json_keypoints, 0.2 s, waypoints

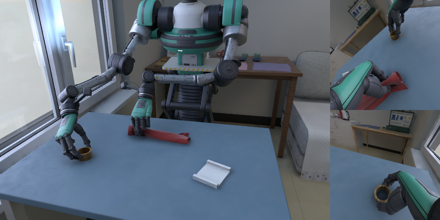R 685 -239 24, 1 48 -88, 100 -1 1, 45, tips 15 15 124, 24 75 125, 6 75 125, -10 42 56, -22 42 51. L 491 -107 16, 0 1 -100, -100 -4 0, 2, tips 14 -33 125, 24 -51 126, 7 -49 126, -10 -40 66, -21 -39 60. Base. Camera 1291 264 478, -88 -29 -39, -30 95 -3
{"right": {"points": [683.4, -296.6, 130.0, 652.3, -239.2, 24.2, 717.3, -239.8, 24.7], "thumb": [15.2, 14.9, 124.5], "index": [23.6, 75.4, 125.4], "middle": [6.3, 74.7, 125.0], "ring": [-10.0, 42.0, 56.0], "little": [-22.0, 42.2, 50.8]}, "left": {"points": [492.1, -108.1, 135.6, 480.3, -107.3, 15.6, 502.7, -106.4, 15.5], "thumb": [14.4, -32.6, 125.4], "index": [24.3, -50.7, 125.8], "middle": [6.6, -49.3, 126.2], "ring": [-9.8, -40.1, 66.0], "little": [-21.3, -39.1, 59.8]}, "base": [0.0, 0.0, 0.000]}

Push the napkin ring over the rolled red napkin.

{"right": {"points": [683.6, -296.7, 129.9, 659.4, -239.3, 24.1, 710.5, -239.8, 24.6], "thumb": [16.1, 33.3, 121.5], "index": [22.6, 66.8, 123.8], "middle": [6.2, 65.2, 122.4], "ring": [-10.1, 42.2, 55.9], "little": [-21.6, 42.2, 50.7]}, "left": {"points": [491.8, -108.0, 132.9, 481.0, -107.0, 12.9, 501.0, -106.3, 12.8], "thumb": [16.4, -51.1, 119.9], "index": [22.5, -46.7, 123.5], "middle": [5.6, -42.8, 122.2], "ring": [-9.8, -40.1, 61.3], "little": [-20.1, -39.1, 55.6]}, "base": [0.2, 0.0, 0.000]}
